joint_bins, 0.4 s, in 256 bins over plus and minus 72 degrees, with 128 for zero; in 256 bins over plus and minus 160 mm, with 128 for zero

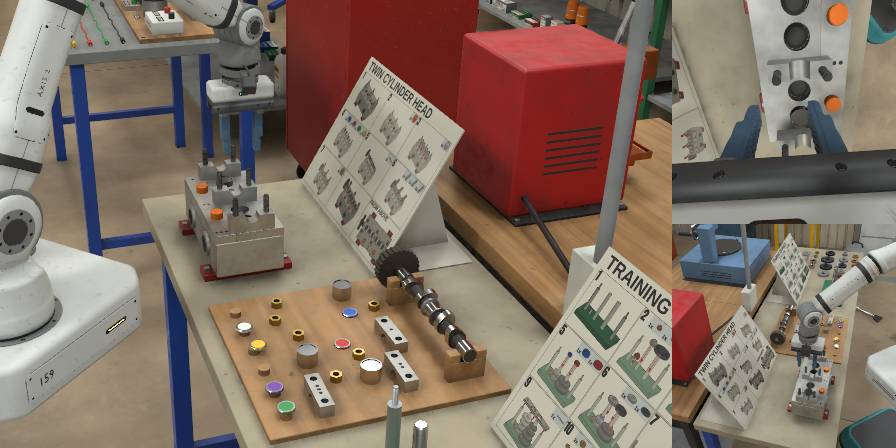R joints -79 22 102 0 55 122, 159 504 183, 0 0 -100, -68 -73 0, 44. Torso joints 491. Base. Camera 1043 -884 871, -40 80 -46, 89 46 2

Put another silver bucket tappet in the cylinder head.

146 127 131 128 127 110 102 128 128 128 128
